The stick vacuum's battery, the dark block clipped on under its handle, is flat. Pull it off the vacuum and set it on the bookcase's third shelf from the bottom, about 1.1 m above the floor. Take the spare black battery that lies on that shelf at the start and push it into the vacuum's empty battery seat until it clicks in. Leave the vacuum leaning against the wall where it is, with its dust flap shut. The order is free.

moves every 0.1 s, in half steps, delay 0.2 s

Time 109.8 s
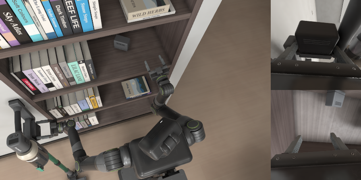C565 R536755424465499594408519466082e555828370 L349836329408470476530481407104e433844277

hold
hold
hold
hold
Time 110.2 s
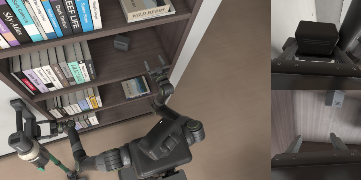C565 R536755424465499594408519466082e555828370 L349836329408470476530482407104e433844277

L504496499
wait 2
L501496499
hold
L503496500500500503500
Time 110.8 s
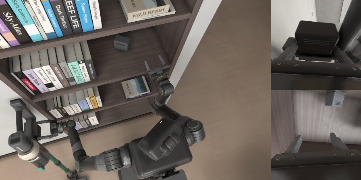C565 R536755424465499594408519466082e555828370 L349837329408470476531482407104e433844277

L504502499497502511500
L504508499492504521500
L504512499490506525500
L506512500492506526500
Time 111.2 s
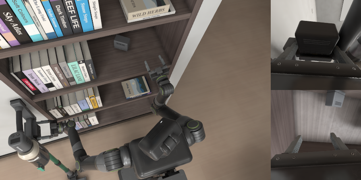C565 R536755424465499594408519466082e555828370 L350838329410462478531482407104e434845278

L504508499492506526500
L504502499492506524500
L503496500493504519500
L500492500493502517500
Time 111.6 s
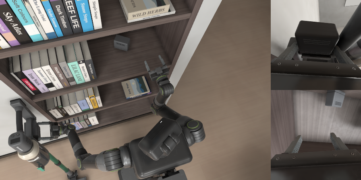C565 R536755424465499594408519466082e555828370 L350841329418445485530481406104e435845281

L499486499497502511500
L500484497
L501484499500500503500
L501486499
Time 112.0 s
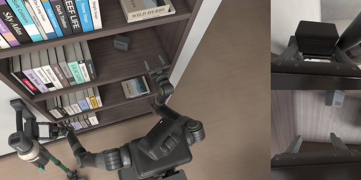C565 R536755424465499594408519466082e555828370 L349840330422438488530481406104e434844283

L501488499
R504498499
hold
hold
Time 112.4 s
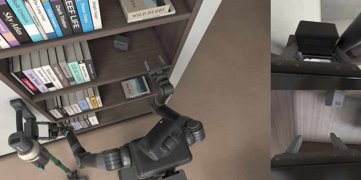C565 R536755424465499594408519466082e556828370 L349839330423438488530481406104e434844283

L502492496500498500500
L499492496501498499500
L499490496502498496500
L500490497502498496500
L501488499503498494500
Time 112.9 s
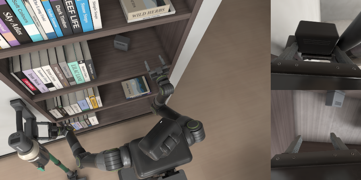C565 R536755424465499594408519466082e556828370 L348838329421441486531481407104e433844282

L503488500503498492500
L503488500503498492500
L503488500502498493500
L503490500502498493500
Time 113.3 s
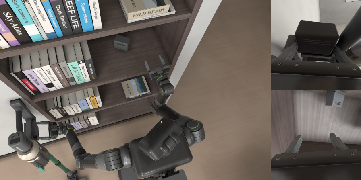C565 R536755424465499594408519466082e555828370 L349837330418446484531481407104e434844280

L503490500503498494500
L503488500503498494500
L503488500502498496500
hold
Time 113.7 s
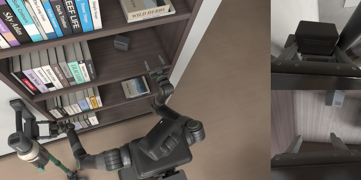C565 R536755424465499594408519466082e555828370 L349836330415451481531482407104e434844279

L503492497500500500500
hold
hold
L503494494
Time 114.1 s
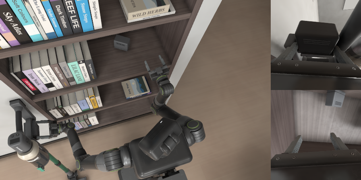C565 R536755424465499594408519466082e555828370 L349836330414453481531481407104e433844279

L505494493503498500500
L505492493
L504492496
L504490496500500500500
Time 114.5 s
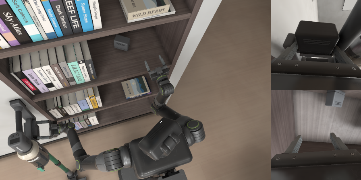C565 R536755424465499594408519466082e555828370 L350835329414454480531482407104e433844278

L503488497
hold
hold
L503494497
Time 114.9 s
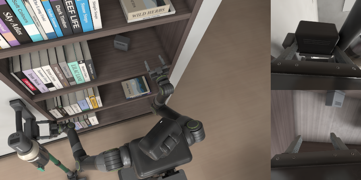C565 R536755424465499594408519466082e555828370 L350835329413455480531482407104e433844277

L503498497500500500500
L503502497
L503504497
hold
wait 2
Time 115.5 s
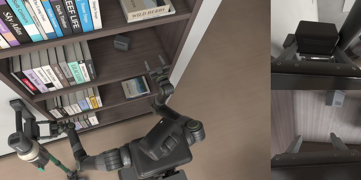C565 R536755424465499594408519466082e555828370 L350836329413455480531482407104e434844278

L503498500501498501500
hold
L503498500500500500500
L503496500
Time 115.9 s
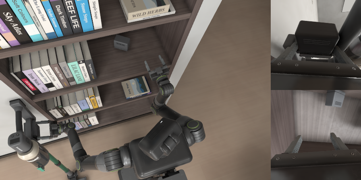C565 R536755424465499594408519466082e555828370 L350836329413455479532482407104e434844279

L503492497
L503486497500500503500
L503486497
L501486499500500503500
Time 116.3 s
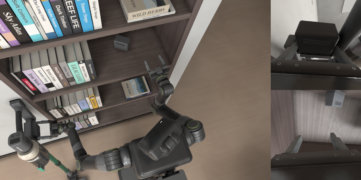C565 R536755424465499594408519466082e556828370 L350836329413456479531482407104e434844278

L503488500
L503488500
hold
L503490497
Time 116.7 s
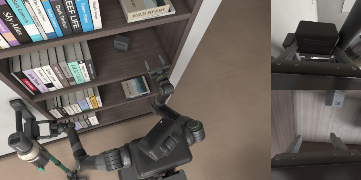C565 R536755424465499594408519466082e556828370 L350835330413456479531482407104e433844278

hold
hold
hold
L503494497
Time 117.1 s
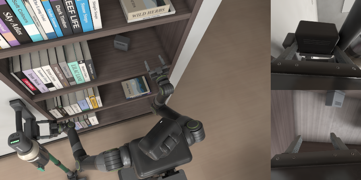C565 R536755424465499594408519466082e556828370 L350835330413456479531482407104e433844278

L503496497
L503500497
L503502497
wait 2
L503498497501500501510
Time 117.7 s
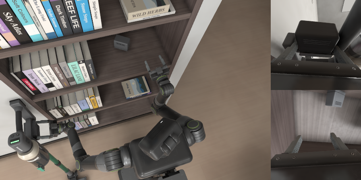C565 R536755424465499594408519466082e555828370 L350835330413455479531482407104e433844278

L503494497
hold
hold
hold
hold
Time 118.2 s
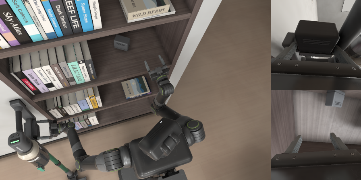C565 R536755424465499594408519466082e555828370 L350834329413455479532482407110e433844278

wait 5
L503498500
hold
hold
hold
L518506502
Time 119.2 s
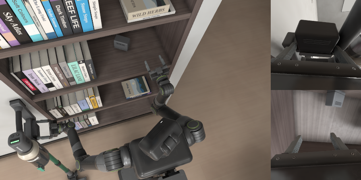C565 R536755424465499594408519466082e555828370 L350834330413455479532482407110e433844278

L532516506
L541518509
L546518509
L555524510
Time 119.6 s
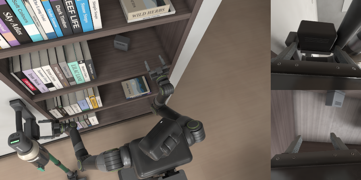C565 R536755424465499594408519466082e555828370 L355837331413455479531482407110e437847279

L560528513
L559526514
L550522511
L539516508
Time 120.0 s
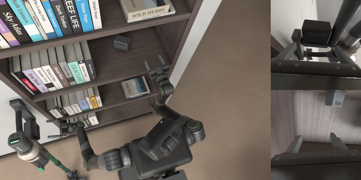C565 R536755424465499594408519466082e555828370 L367844334413455479532482407110e446852280

L529510506
L517504504
hold
L501498499
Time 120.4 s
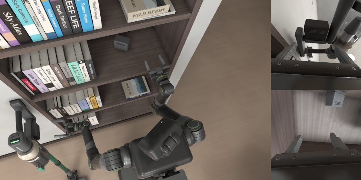C565 R536755424465499594408519466082e555828370 L374847335413455479532482407110e451854282

hold
hold
hold
hold
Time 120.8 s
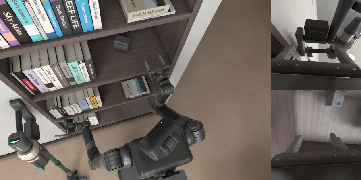C565 R536755424465499594408519466082e555828370 L374847335413455479532482407110e451854282

hold
hold
hold
hold
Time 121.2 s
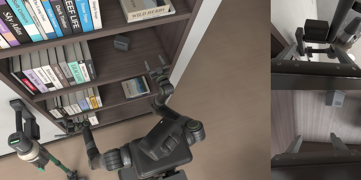C565 R536755424465499594408519466082e555828370 L374847335413455479532482407110e451854282

done
